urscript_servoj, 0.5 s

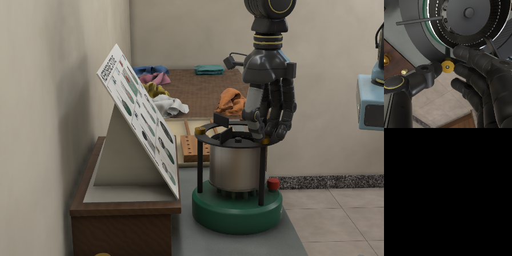R joints -88 27 -38 111 22 49 151, 381 502 1039, 0 0 -100, -38 -92 0, 18, tips 0 -21 175, 30 16 178, 0 20 178, -30 17 177. Torso joints 522. Base. Camera 240 1598 1369, 26 -92 -29, -96 -27 0
servoj([-1.5317, 0.4774, -0.6625, 1.9408, 0.3834, 0.8491, 2.6290])
rq_move(225)
set_thumb([0.000, -0.021, 0.175])
set_index([0.030, 0.016, 0.178])
set_middle([0.000, 0.020, 0.178])
set_ring([-0.030, 0.017, 0.177])
set_torso([0.522])
set_base([0.000, 0.000, 0.0000])

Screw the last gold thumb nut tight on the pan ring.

servoj([-1.4193, 0.4432, -0.5175, 1.9340, 0.2840, 0.8410, 2.0938])
rq_move(205)
set_thumb([0.000, -0.028, 0.175])
set_index([0.030, 0.025, 0.178])
set_middle([0.000, 0.025, 0.178])
set_ring([-0.030, 0.024, 0.178])
